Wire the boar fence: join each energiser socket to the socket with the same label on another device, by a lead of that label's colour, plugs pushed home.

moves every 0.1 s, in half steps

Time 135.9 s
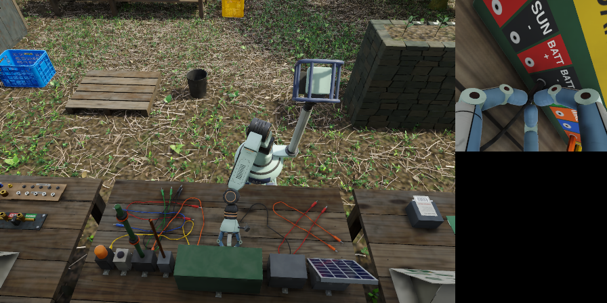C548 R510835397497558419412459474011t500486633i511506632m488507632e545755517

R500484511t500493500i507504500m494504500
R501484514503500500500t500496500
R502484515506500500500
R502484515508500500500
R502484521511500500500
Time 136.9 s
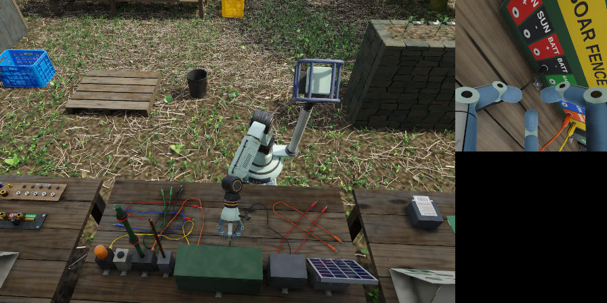C548 R511825410498575434412467465028t500478633i519511633m481511633e549749526

R502478548527500498500
R502478545524500498500
R501482534517500499500
R502488524
hold
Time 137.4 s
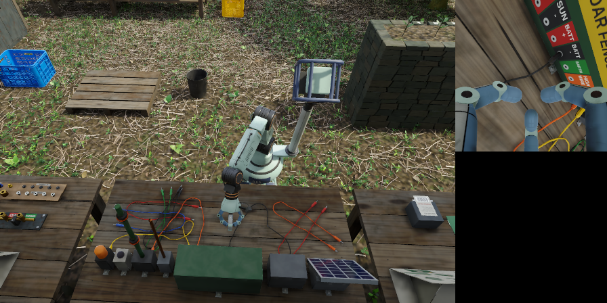C548 R511820421498585448412474460028t500478633i519511633m481511633e550747530

hold
R500500500
hold
hold
hold
B500498500
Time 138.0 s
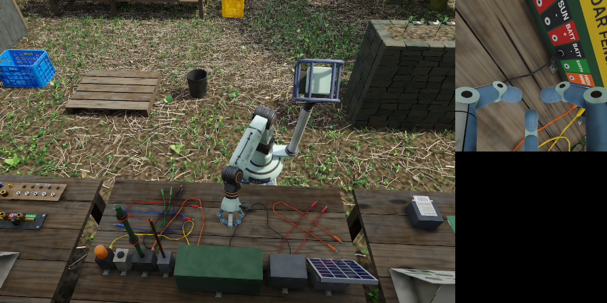C548 R511820422498585448412474460028t500478633i519511633m481511633e550747530

B500492500
B500485500
B500477500
B499472500
B499469501
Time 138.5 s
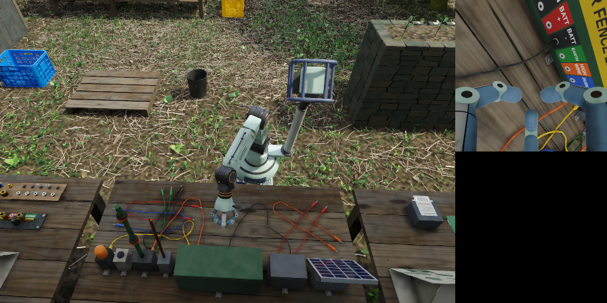C548 R502820422498586448412474460028t500478633i519511633m481511633e541747531

B500469501
B500471500
B500476500
B500482500
B500490500
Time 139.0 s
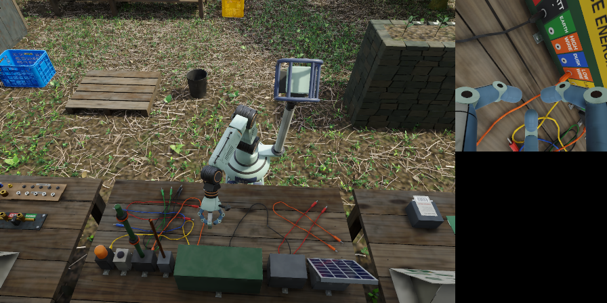C548 R488820423498585448412474460028t500478633i519511633m481511633e527747531

hold
hold
hold
hold
hold
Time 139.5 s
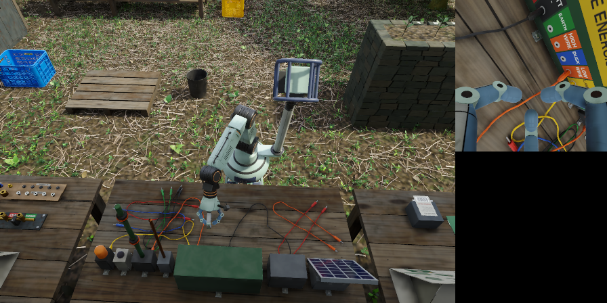C548 R487820423498585448412474460028t500478633i519511633m481511633e526747531

R494482503500494500500
R489466506500486500500
R478464512500474500500
R468476517500464500500
R456488522500456500500
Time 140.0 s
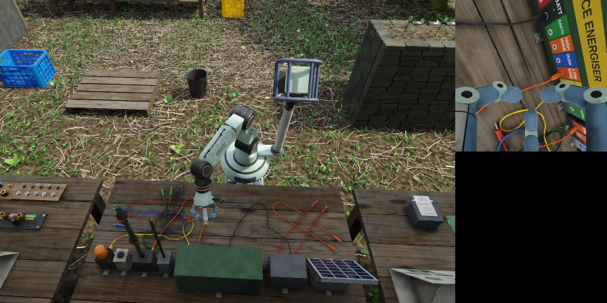C548 R482813426509585449423474442028t500478633i519511633m481511633e524747531

R446498526500452500500
R439506531500452500500
R435514532501452501500
R432522535501452501500
R432528535500452500500
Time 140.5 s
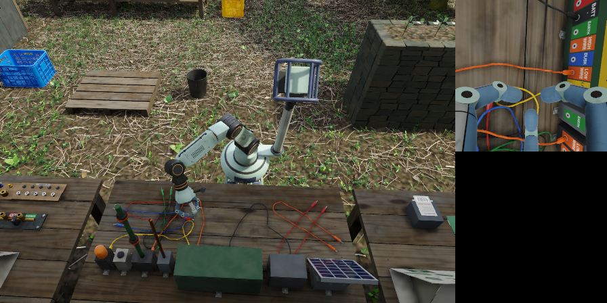C548 R465816434531586459457474414028t500478633i519511633m481511633e508755523

R435532535500452500500
R438536532501452501500
R443540529501452501500
R451544526500452500500
R464544521500456500500
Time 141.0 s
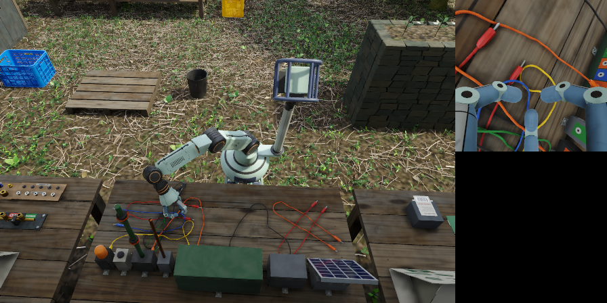C548 R450826442546586476499474403028t500478633i519511633m481511633e488772516

R475540515501462501500
R486540509501468501500
R495540506500476500500
R501532501500486500500
R506524500500494500500
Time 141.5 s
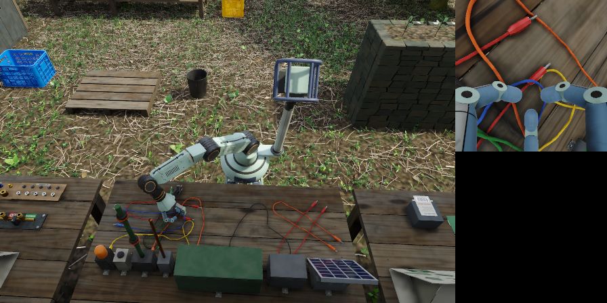C548 R448836445550586488521474406028t500478633i519511633m481511633e480783511

R506512497500498500500
hold
R500500500
hold
R503500500t500502500
R514500499t500504498i497498498m503498498
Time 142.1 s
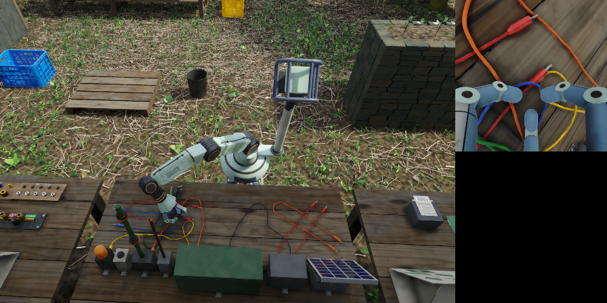C548 R449837444550586488521474406027t500479633i519511633m481511633e481783511

R527500498500498500500t500503500i497498500m502498500
R537502496501496501500t500502499i497498499m503498499
R541506497501494501500t500503498i495497497m505497497
R542510495500494500500t500500499i499499500m501499500
R537514496500494500500t500499501i501500501m499501501
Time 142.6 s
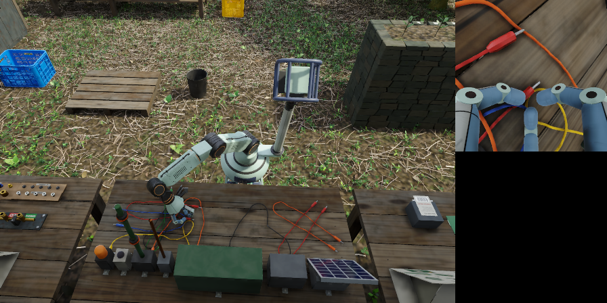C548 R459839444550586490525474407018t500482631i515508631m486508631e488776511

R525518496
R514518499
R506510508500494500500
R503504514500490500500
R502502518500486500500
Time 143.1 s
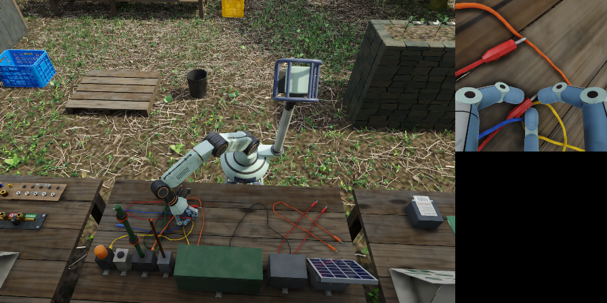C548 R462842446551586493531474409022t500481632i516509632m483510632e491774511

R502502521501486499500
R504502520501488499500
R503504514500490500500m500499500
R502508504
R500510497501498501500t500505500i496498500m504496500
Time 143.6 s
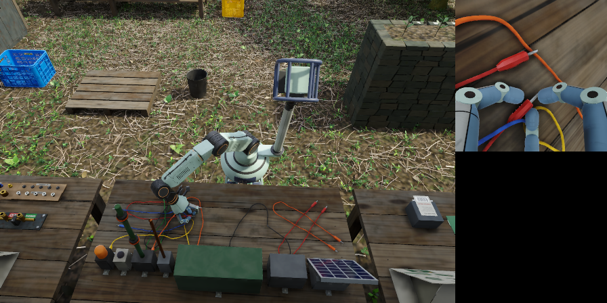C548 R462842449551586497539474412022t500481633i516509632m484511632e491773511

R500512497
R500514500t500505500
R501514501t500504500i496498500m499498501
Rt500504500i496498500m497499501
Rt500504500i496498500
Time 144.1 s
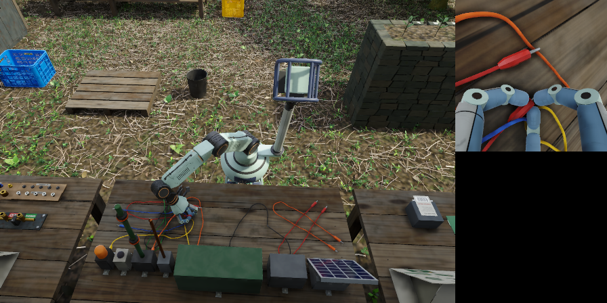C548 R462843449550587498540475412011t500488632i511506632m488511631e491774511

Rt500499500i496498500
Ri496498500
R504510498i496498500m496498502
R510504498t500500501i499500499
R520496496t500503499i497498498m500497500
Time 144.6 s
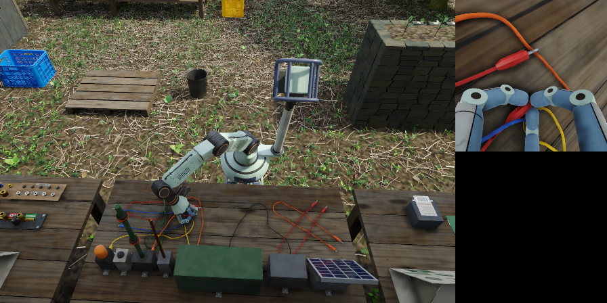C548 R463843449550586498540475412009t500487633i507504632m486509631e491773511

R534490493t500504498i497498497m502497499
R548486490501502499500t500504497i496498497m504497498
R560484482501510499500t500504497m505496497
R571482473500518497500t500503499i499500500m503497499
R577484470499526499500
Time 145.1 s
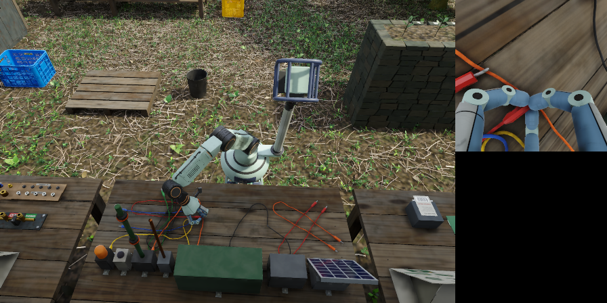C548 R477839445551586495533475409006t500489632i504503630m485510632e500766513

R577490470500530500500
R575500472500532500500m503497498
R572508472500532500500
R560512476500524500500t500503498i499499499m504497497
R546516483499516499500m505496497
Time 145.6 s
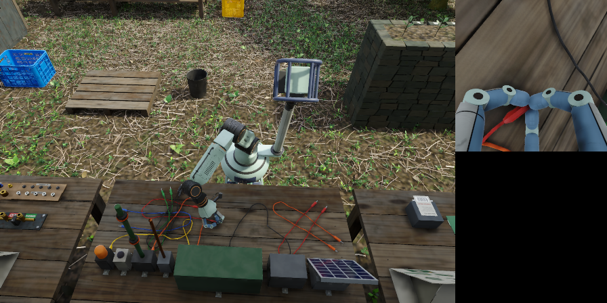C548 R497840437547586481506475403006t500489633i504503630m486510632e513757518

R529518489499508499500m504496497
R517514494t500502499i501500500m502497499
R508508497t500501500i501500500m500499500
R501504499500500500500t500499500i501501500m499500500
Rt500496500i502502500m497502500
